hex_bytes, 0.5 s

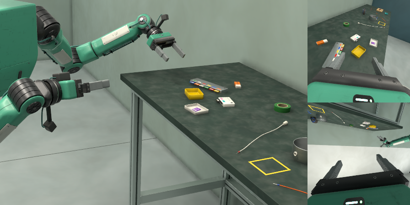R -159 459 1349, 70 7 72, -70 28 65, 110. L 103 564 2061, 60 50 -63, -73 0 -69, 86. Camera 1553, 1 35 94, 100 -3 0

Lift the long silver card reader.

8008008018008008000008C33299C17C146A82B37D
